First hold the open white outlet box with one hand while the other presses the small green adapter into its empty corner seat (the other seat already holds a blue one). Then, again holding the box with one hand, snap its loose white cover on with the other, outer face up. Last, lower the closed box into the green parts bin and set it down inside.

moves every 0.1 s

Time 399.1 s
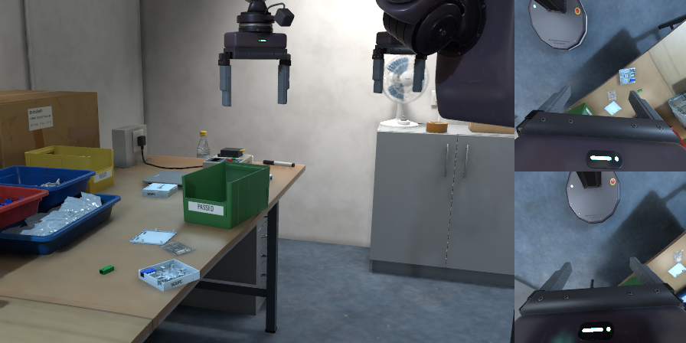C512 R582519548500600500413500450110e652425573 L501523497500600500413500450110e531438430

R502499500 L502499499
R502501500 L502501499
R501505499e498506500 L501504500e499505501
R501511499e499512499 L501510500e499511502
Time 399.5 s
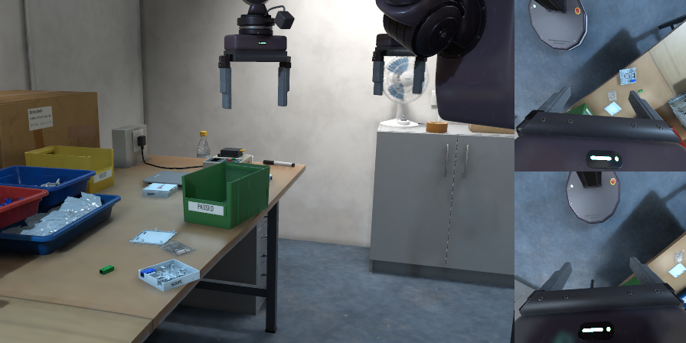C512 R582521548500600500413500450110e651426573 L501524497500600500413500450110e531439430

R501515500e499517499 L501515500e499517501
R502519500e499520500 L501519499e499520501
R502523499e498522501 L502523499e498522501
R502526499e496523502 L502525500e497523501
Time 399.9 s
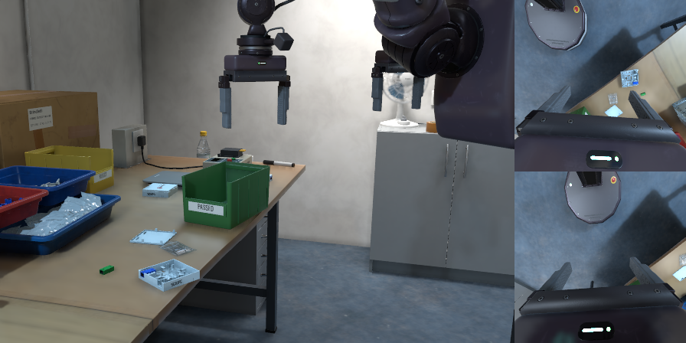C512 R582531548500600500413500450110e651434574 L501534497500600500413500450110e531447430

R501523500e497522501 L501522500e497522501
R501520500e499521500 L501520499e498521501
R502519500e499520499 L502519499e499520501
R502520499e499520500 L502520500e499520501
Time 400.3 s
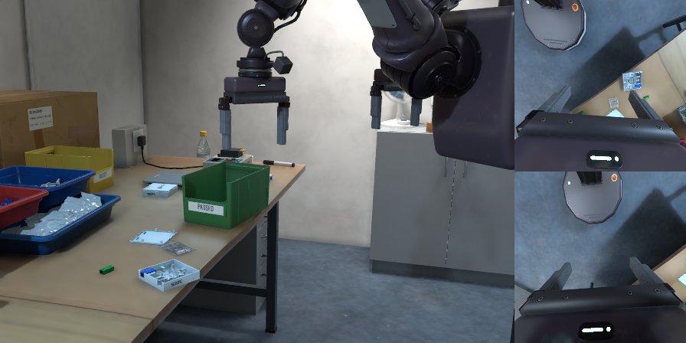C512 R582540548500600500413500450110e651443574 L501544497500600500413500450110e531457430

R502519499e499520500 L502518500e499520501
R501520499e499520500 L501519500e499520501
R501519500e499520499 L501518500e499520501
R501519500e499520500 L501519499e499521501
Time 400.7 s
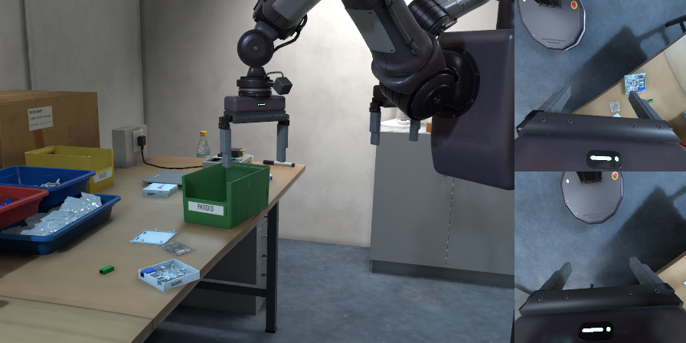C512 R582549548500600500413500450110e651452574 L501553497500600500413500450110e531466430

R502520500e499521500 L502520499e499521501
R502520499e499521500 L502520499e499521501
R501519499e499521500 L501519500e499520501
R501520500e499521500 L501519500e499520501
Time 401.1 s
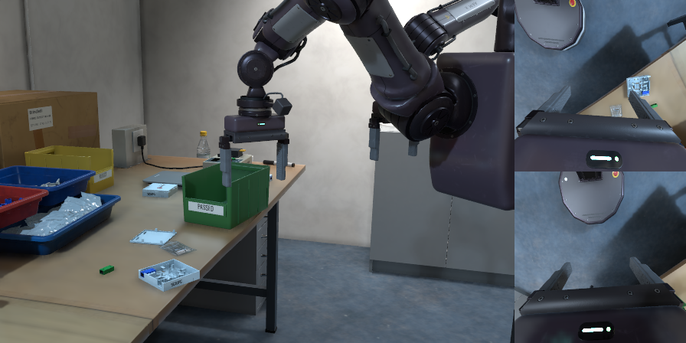C512 R582558548500600500413500450110e651461574 L501562497500600500413500450110e531475430

R501521500e499521500 L501520500e499521501
R502520500e499521500 L502520499e499521501
R502520499e499520500 L502520499e499521501
R501519499e499520499 L501518500e499520501
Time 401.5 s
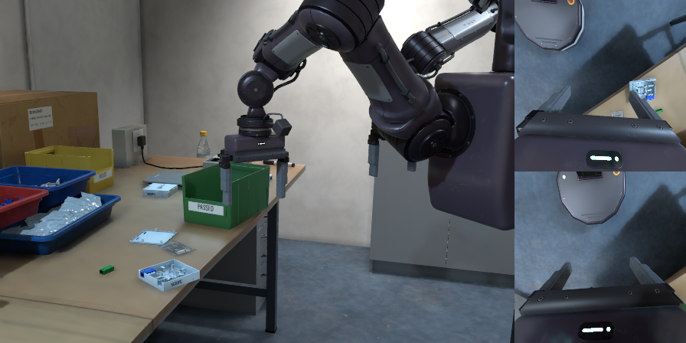C512 R582568548500600500413500450110e651471574 L501571497500600500413500450110e531484430

R501516500e501519498 L501515500e500519501
R501511500e502516498 L501511499e502516501
R501505500 L501505499
hold
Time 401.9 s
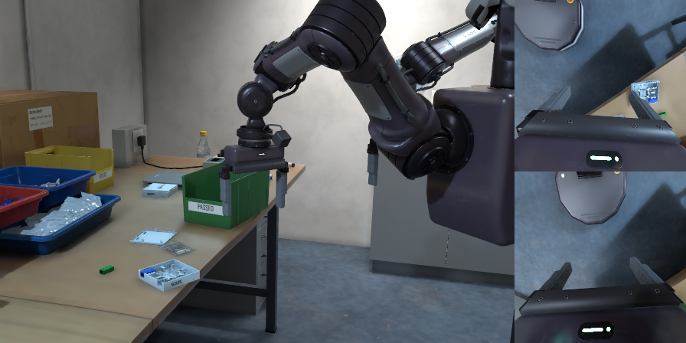C512 R582572548500600500413500450110e652477573 L501575497500600500413500450110e532491430

hold
hold
hold
L502500500
R500501499500502501496 L501500500500502501500
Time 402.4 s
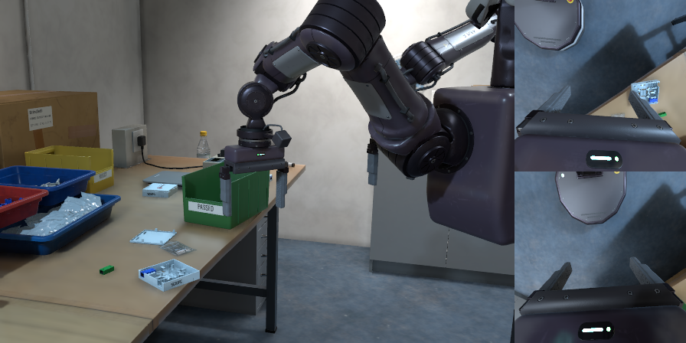C512 R582572548500600500413500451110e651477573 L501575497500600500413500451110e531490430

R498501499500504503500 L498501499501506501500
R493502500500508506500 L495503498502513502500
R488504499499513509500 L491505497503520504500
R484505499498517511500 L489507497503524505500
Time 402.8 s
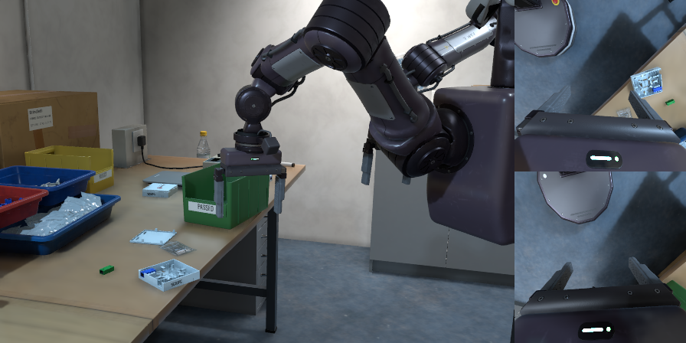C512 R578573548490599500407490465106e652479576 L498577496497600503404498472110e533491428

R482505500497519513500 L488508497503526505500
R481506500497520514500 L487508496502528506500
R481506499496520513500 L487507496502528507500e500510491
R481505499494520513500 L488507496502527507500e500512491
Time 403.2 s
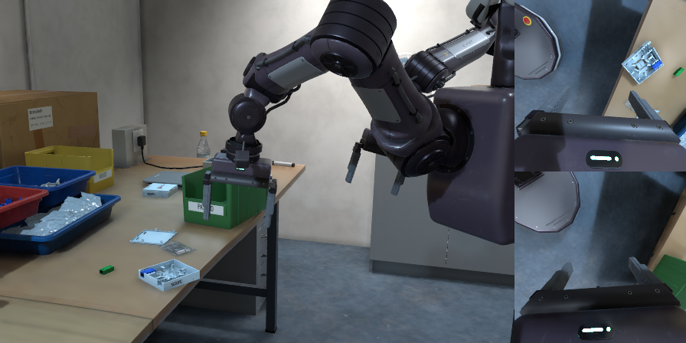C512 R569576548471596500405471495106e652484582 L492581495491599510402489514110e534493425

R481504500493519514500 L488508497501527507500
R482504500493519514500 L488507497500528508500
R482505500492519514500 L488507497500528509500
R481505499491518514500 L487507496500527509500
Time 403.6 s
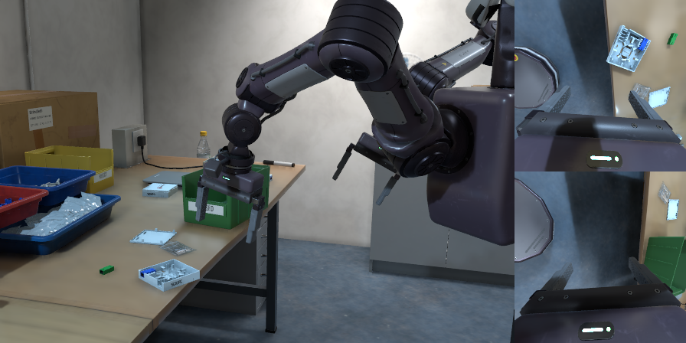C512 R560578548451587500416453527106e651490587 L486585494484598516418478552110e536494423

R481504500490517513500 L487507496500527509500
R482504500489517513500 L488507496499527509500
R482504500488517514500 L488507497499526510500
R482504499487515514500e496519510 L488506497499526510500
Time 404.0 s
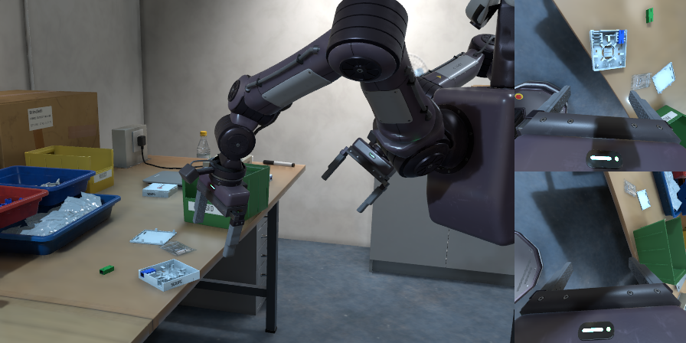C512 R551580548435576501437445555106e649498592 L480588492478595522449470580110e538494422

R482504499486514514500 L487506496498526511500
R482503499486514514500 L487507496497526512500
R482503500485514513500 L488507497497526512500
R482503500484513513500 L488507497497526512500
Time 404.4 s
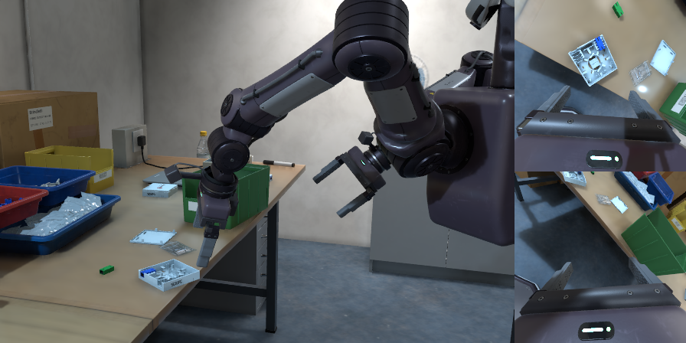C512 R543582548421562501462451578106e648508596 L474592491472592528489468594110e539494421

R482503500484512514500 L488507496496526512500
R483503499484511514500 L488507496495525513500
R483503499483510514500 L488507496495525513500
R483502500482509514500e499531506 L487506497496525514500
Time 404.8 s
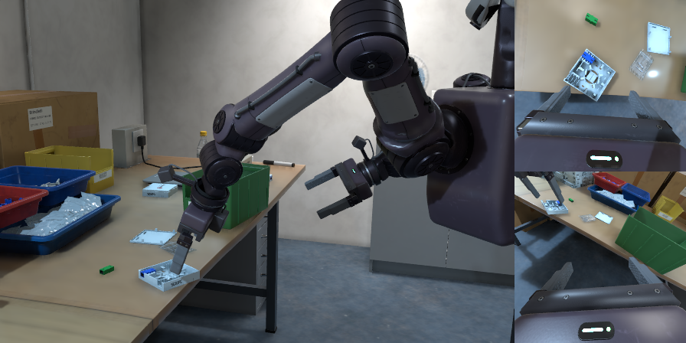C512 R534584548410544501485468594106e647522601 L468595489467588534532477592110e539493422

R484503500482508514500e496531503 L487506497495524514500
R484503499482507514500e494531502 L489506496494523514500
R485502500483506513500 L489506496494522514500
R488500500486505511500 L490505497496519512500
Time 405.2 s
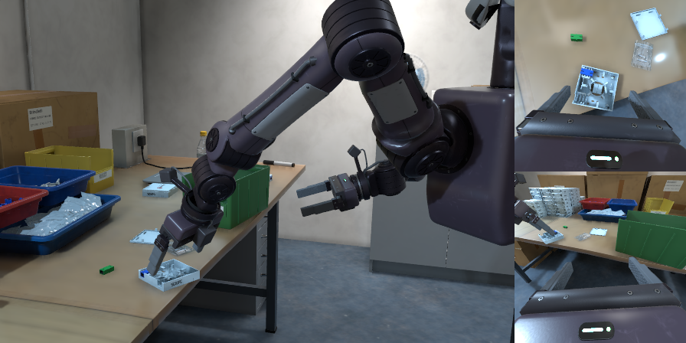C512 R527585548404527502499492600106e645536601 L462598488461584539564494577110e537493423

R493500499490503508500 L494504498497513508500
R497499499494501505500 L497501498498507505500
R500499500
R501499500
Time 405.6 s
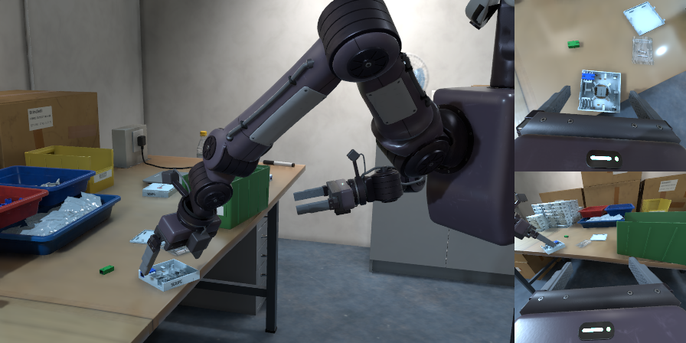C512 R525585548402522501501500600106e643541601 L461599487460582541571500570110e536494423

L501499500500500500500
hold
hold
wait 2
L502499500
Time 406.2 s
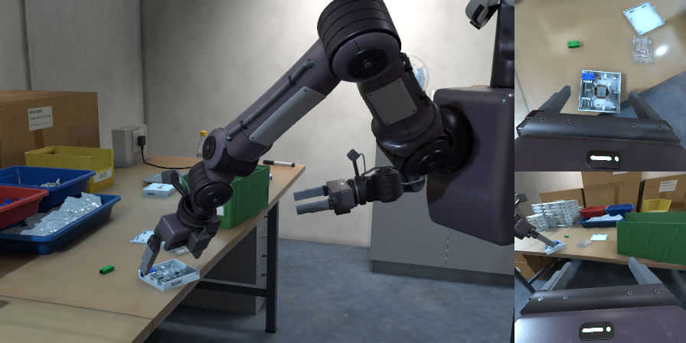C512 R525585548402522501501500600106e643541600 L461599488460582540571500570110e536494423

R502499499 L503498500
hold
R501499499
hold
hold
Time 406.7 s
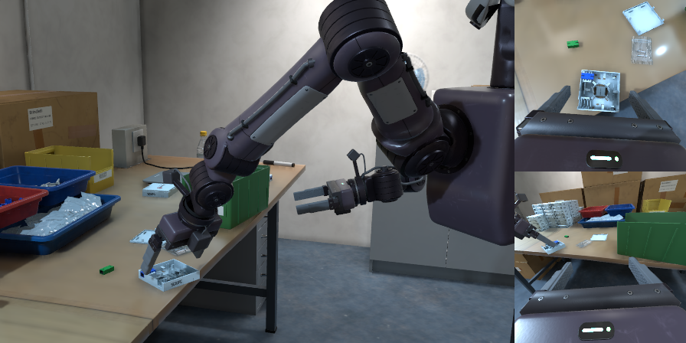C512 R525585547402522501501500600106e643541600 L461599488460582540571500570110e536494423

L500502500
L498506501
L497511503
L496514504
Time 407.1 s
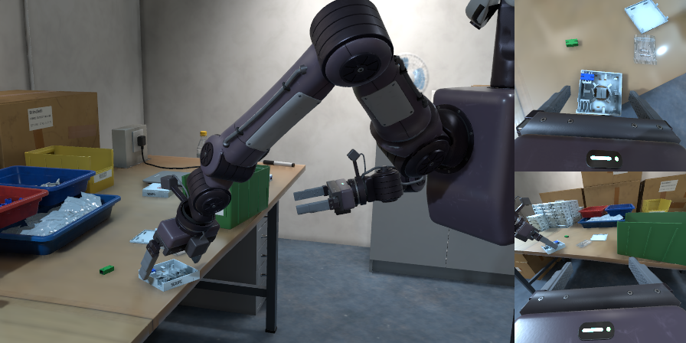C512 R525585547402522501501500600106e643541600 L460603489460582540571500570110e533495424

L497511504
L499506502
L501502501
hold
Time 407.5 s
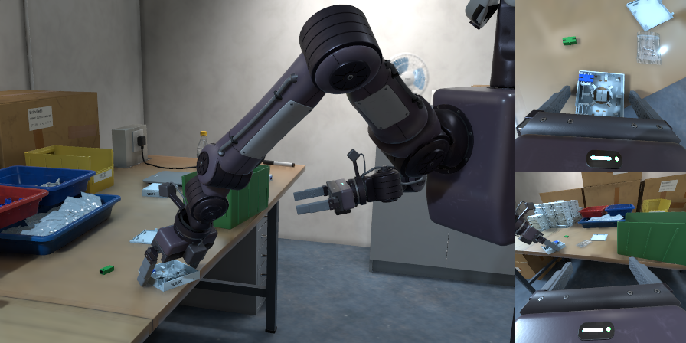C512 R525585547402522501501500600106e643541600 L459606490460582540571500570110e530498424

hold
L501499500500500500471
hold
hold
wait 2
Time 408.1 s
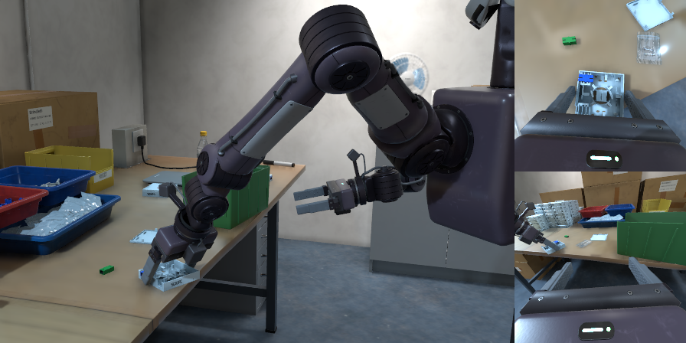C512 R525585547402522501501500600106e643541600 L459606490460582540571500570093e530498425

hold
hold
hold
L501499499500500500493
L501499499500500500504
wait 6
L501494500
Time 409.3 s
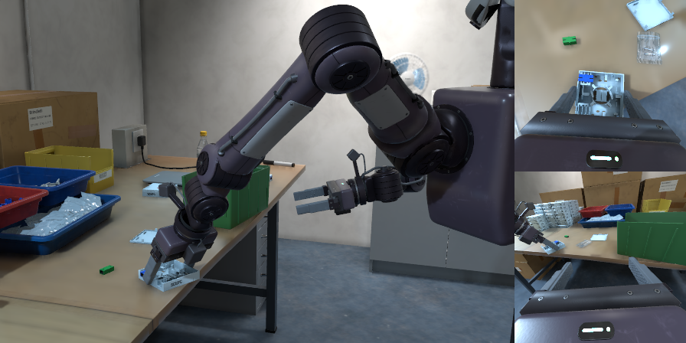C512 R525585547402522501501500600106e643541600 L459606489460582540571500570085e530498425

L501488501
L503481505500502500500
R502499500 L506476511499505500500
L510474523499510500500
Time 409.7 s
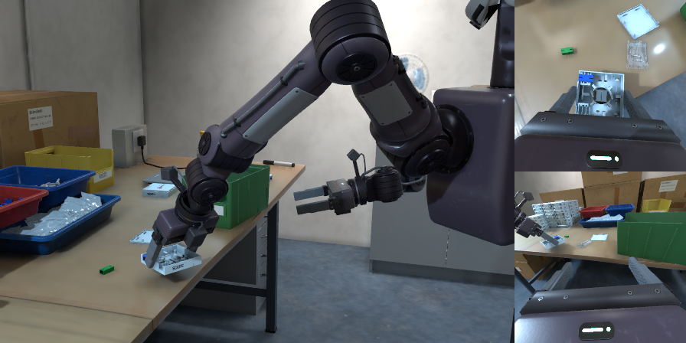C512 R525585547402521501501500600106e643541600 L460597493463583542575501566086e533495425

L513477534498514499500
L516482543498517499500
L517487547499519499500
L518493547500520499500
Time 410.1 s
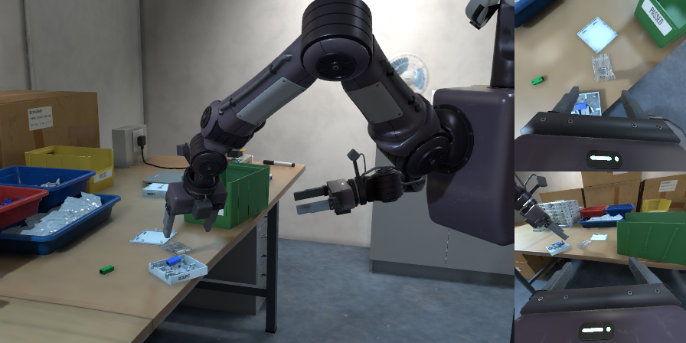C512 R525585548402522501501500600106e643541600 L466590513476584548590501544079e530494428

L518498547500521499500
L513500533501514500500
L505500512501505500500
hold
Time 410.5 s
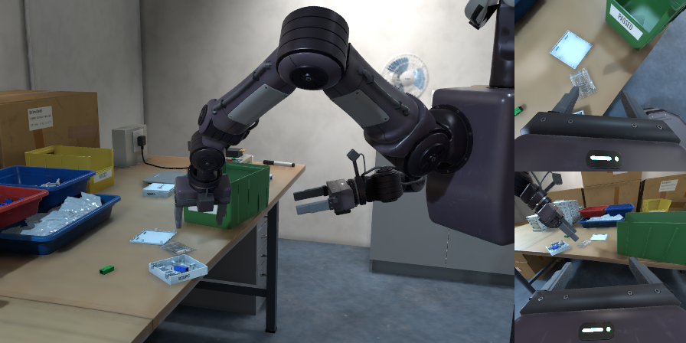C512 R525585548402522501501500600106e643541600 L470591524485584552596500528079e522497432

hold
hold
hold
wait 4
L500500494500498500529
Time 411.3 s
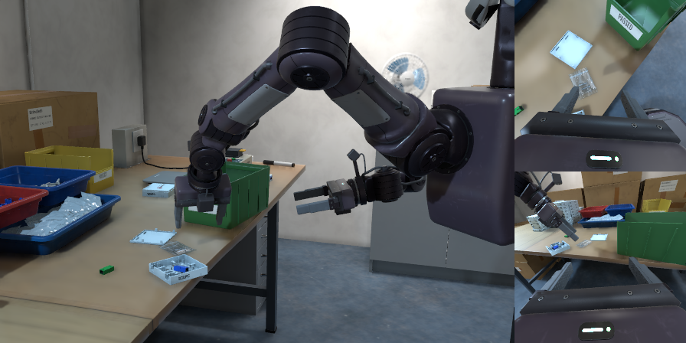C512 R525585548402522501501500600106e643541600 L470591523485584552596500529079e522497432

L498502487500495500500
L496505478500491501500
L494508469500488501500
L493508464501486501500
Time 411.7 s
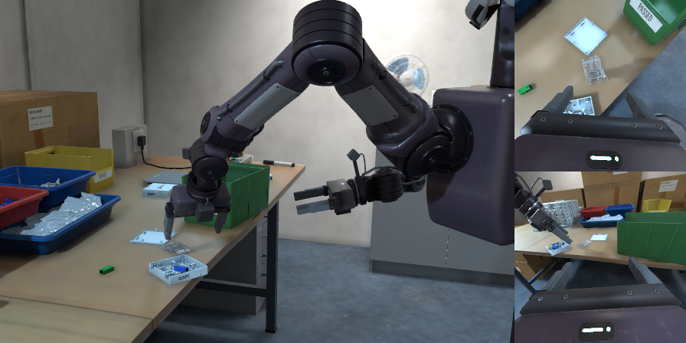C512 R525585548402522501501500600106e643541600 L468593514478584550592500540101e527496429

L492509463501485501500
L492509464501486501500
L493508466501487501500
L495505475501490501500
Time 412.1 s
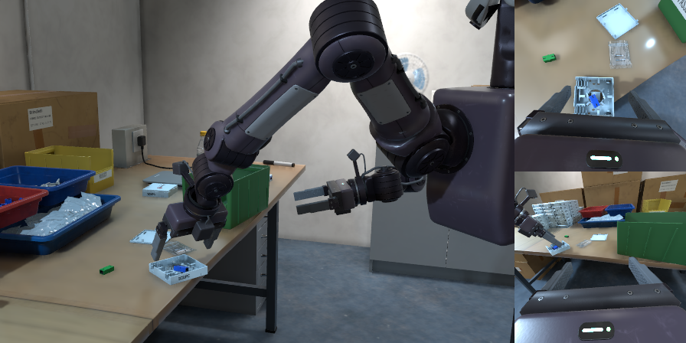C512 R525585547402522501501500600106e643541600 L464598497466583545580500560108e533494425

L498503484501493500500
L499501492
hold
hold
hold
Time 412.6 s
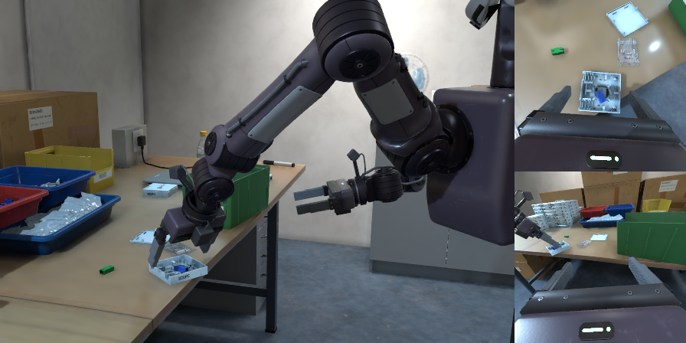C512 R525585548402522501501500600106e643541600 L463598495464582544577500564108e534494425

hold
L501501500
L501504501
L500508502
L499510503
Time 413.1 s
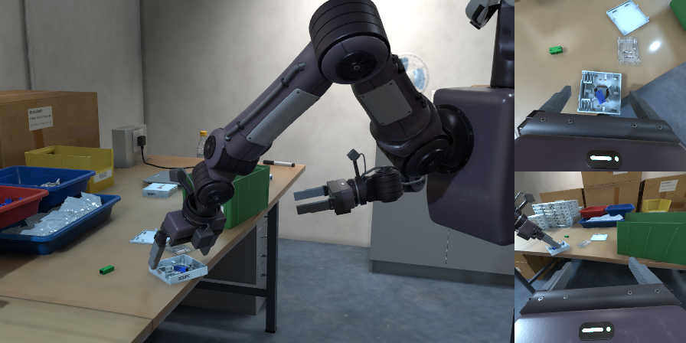C512 R525585548402522501501500600106e643541600 L463600495464582544577500564108e532495425

L498511504
L499510503499500501500
L500508502
L500504501
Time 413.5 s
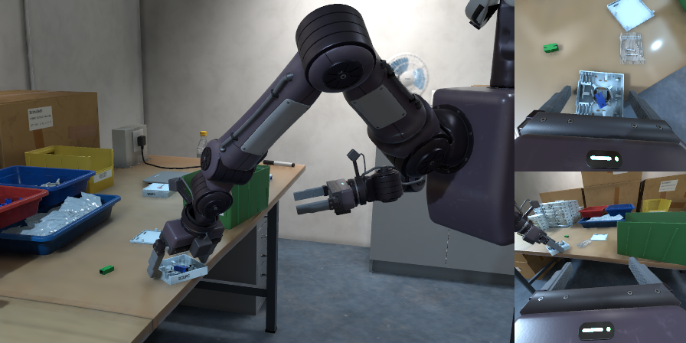C512 R525585548402522501501500600106e643541600 L462605497464583543577501564108e529498426

hold
hold
L501499500501500500471
hold
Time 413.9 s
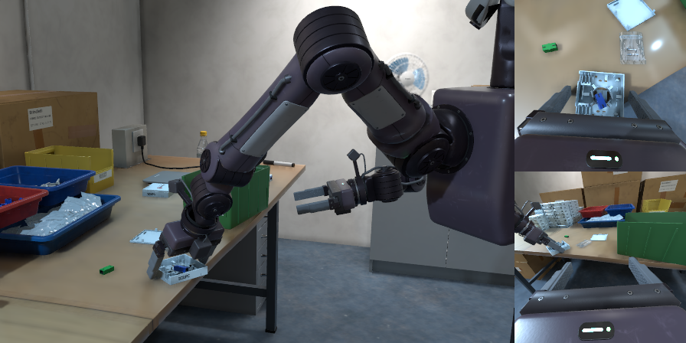C512 R525585548402522501501500600106e643541600 L462606497464582543577500564108e528498426

L501499500500500500500
hold
hold
hold
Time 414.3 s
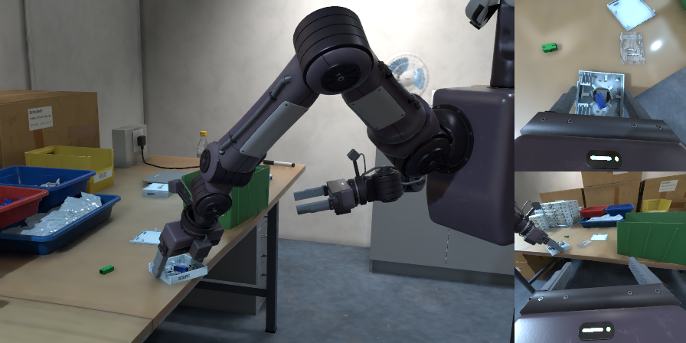C512 R525585548402522501501500600106e643541600 L462606497464582543577500564085e528498426

hold
L501499499500500500492
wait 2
L501496500
L501493500
L502490502
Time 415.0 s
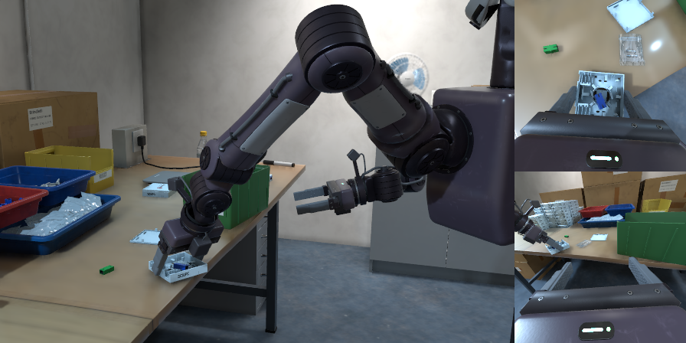C512 R525585548402522501501500600106e643541600 L462604497464583543577500564085e529498426

L503488504500502500500
L505490512499506500500
L508493520499509500500
L510497527499511499500
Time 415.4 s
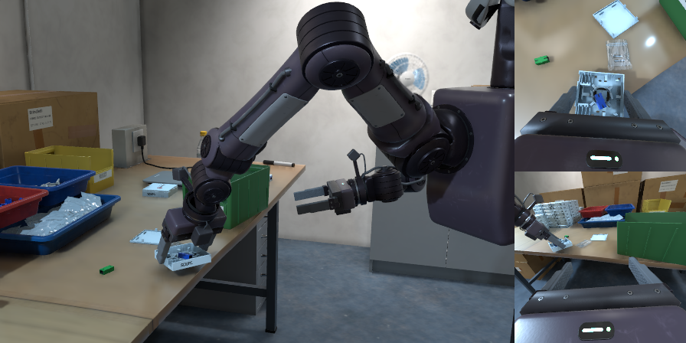C512 R525585548402522501501500600106e643541600 L464601503469583546583501556085e529497427

L511498531499513499500
L511499531499513500500
L512499531500513500500
L512499531500514500500
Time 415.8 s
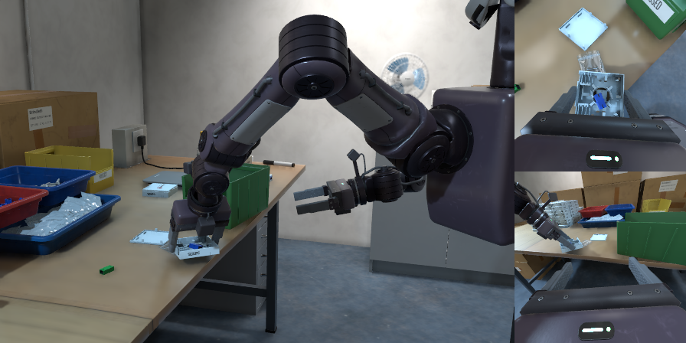C512 R525585548402522501501500600106e643541600 L469601518479584550593500538085e522500430

L512498531500514500500
L512498531501513500500
L512499531501513500500
L511499531501513500500
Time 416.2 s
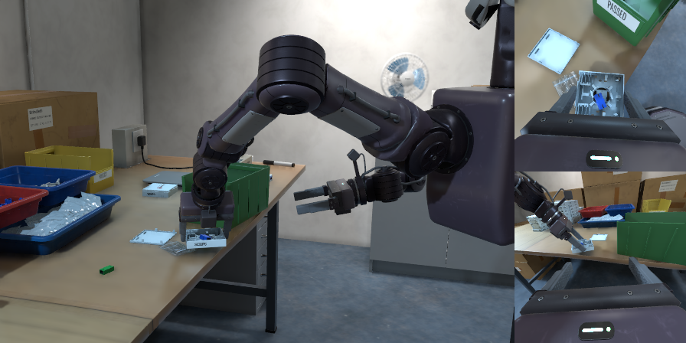C512 R525585548402522501501500600106e643541600 L473601532490584554598500518085e515506434

L511499530501513500500
L510500527502512500500
L509501523502510500500
L507504515501507500500
